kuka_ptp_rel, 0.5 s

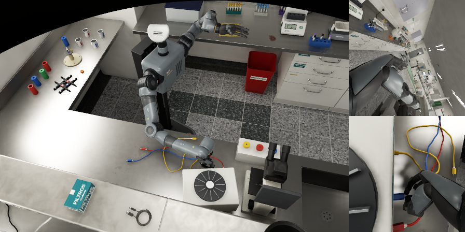R joints 36 46 -13 70 -132 98 5, 636 -361 72, 65 -3 -76, -76 -1 -65, 0, tips 15 36 108, 24 52 109, 6 45 65, -13 42 58. L joints -27 70 78 144 -116 63 -32, 412 317 543, 88 -45 18, -48 -85 24, 96, tips 17 13 122, 29 -106 123, 6 -107 125, -18 -107 121. Torso joints 743. Base. Camera 887 -936 1520, -38 44 -82, 81 58 -7

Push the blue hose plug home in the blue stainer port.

R: PTP_REL {A1 -0.79, A2 0.07, A3 -0.10, A4 2.07, A5 0.44, A6 0.63, A7 1.07}
R: SET_thumb({thumb_x 0.9, thumb_y 3.7, thumb_z -2.8})
R: SET_index({index_x 0.0, index_y -2.3, index_z -1.9})
R: SET_middle({middle_x 0.0, middle_y -0.1, middle_z -1.0})
L: PTP_REL {A1 -0.05, A2 -0.58, A3 0.23, A4 0.06, A5 0.32, A6 -0.11, A7 -0.50}
SET_base({forward 0.2, left 0.0, turn_left -0.06})
